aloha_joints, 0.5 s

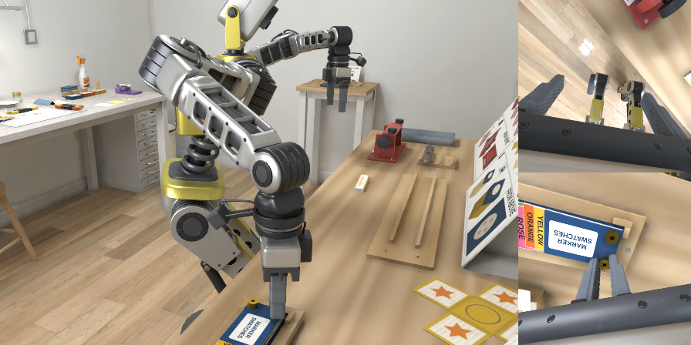R joints 64 133 -97 83 -68 67 -48, 20 -686 39, 0 0 -100, 12 99 0, 15. L joints 105 44 -87 115 -75 98 -108, 375 150 168, 0 0 -100, 0 -100 0, 110. Torso joints 320. Base. Camera -98 -1232 435, 15 93 -33, 99 -16 1
[1.826, 0.769, -1.512, 2.007, -1.303, 1.705, -1.879, 1.00, 1.114, 2.314, -1.692, 1.452, -1.185, 1.165, -0.841, 0.14, 0.320, 0.000, 0.000, 0.000]

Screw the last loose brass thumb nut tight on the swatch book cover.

[1.823, 0.770, -1.514, 2.009, -1.306, 1.702, -1.879, 1.00, 0.978, 2.299, -1.700, 1.450, -1.063, 1.078, 0.246, 0.06, 0.321, 0.000, 0.000, 0.000]
